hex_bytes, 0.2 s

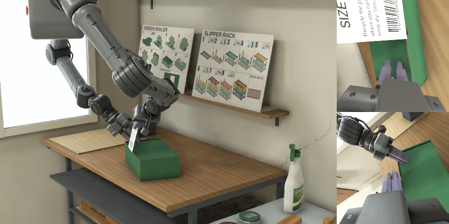R -122 496 1916, -41 58 71, 91 28 30, 4. L -136 592 2027, 69 70 -15, -69 71 15, 14. Base. Camera 695, 0 23 97, 100 0 0

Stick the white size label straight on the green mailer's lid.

8148EF7EB9067F7966FFF800800800800800800D72800800800
